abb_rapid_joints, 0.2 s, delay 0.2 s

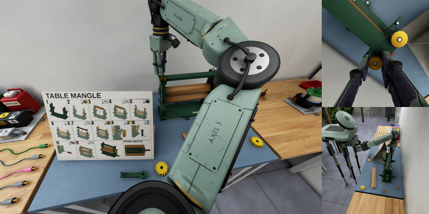R joints 54 124 -83 72 -59 106 162, 750 -110 274, 0 0 -100, -67 74 0, 25. Torso joints 599. Base. Camera 238 -15 514, 72 -13 -68, -18 -98 0
MoveAbsJ [54.4,124.0,-82.6,71.7,-59.0,106.1,162.2], vmax, fine, tool0;
g_MoveTo 25.0;
Set_torso [599.1];
Set_base [0.0,0.0,0.0];

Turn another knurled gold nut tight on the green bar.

MoveAbsJ [54.0,122.0,-80.0,71.4,-61.5,108.1,141.5], vmax, fine, tool0;
g_MoveTo 36.2;
Set_base [-0.1,0.0,0.0];
